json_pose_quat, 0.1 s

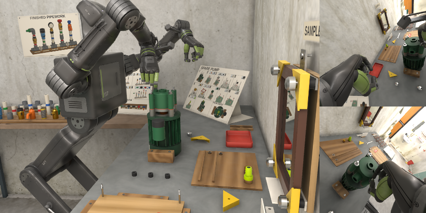R 283 36 260, 0 0 -100, 44 -90 0, 1, tips 17 36 106, 18 59 108, 7 45 62, -10 43 56, -22 42 51. L 371 297 338, 0 -26 -97, -82 55 -15, 8, tips 18 -30 106, 18 -64 108, 6 -44 74, -10 -40 66, -22 -39 60. Base. Camera 723 -1034 487, -36 90 -25, 93 36 -5
{"right": {"position": [0.283, 0.036, 0.260], "rotation": [0.000, -0.974, -0.227, 0.000], "gripper": 0.001, "thumb": [0.017, 0.036, 0.106], "index": [0.018, 0.059, 0.108], "middle": [0.007, 0.045, 0.062], "ring": [-0.010, 0.043, 0.056], "little": [-0.022, 0.042, 0.051]}, "left": {"position": [0.371, 0.297, 0.338], "rotation": [0.059, 0.458, -0.880, 0.115], "gripper": 0.008, "thumb": [0.018, -0.030, 0.106], "index": [0.018, -0.064, 0.108], "middle": [0.006, -0.044, 0.074], "ring": [-0.010, -0.040, 0.066], "little": [-0.022, -0.039, 0.060]}, "base": [0.000, 0.000, 0.000]}

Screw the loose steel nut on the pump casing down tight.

{"right": {"position": [0.284, 0.036, 0.259], "rotation": [0.000, -0.977, -0.211, 0.000], "gripper": 0.005, "thumb": [0.017, 0.032, 0.106], "index": [0.018, 0.063, 0.108], "middle": [0.007, 0.044, 0.063], "ring": [-0.010, 0.043, 0.057], "little": [-0.021, 0.041, 0.052]}, "left": {"gripper": 0.009, "thumb": [0.018, -0.030, 0.107], "little": [-0.021, -0.039, 0.060]}}
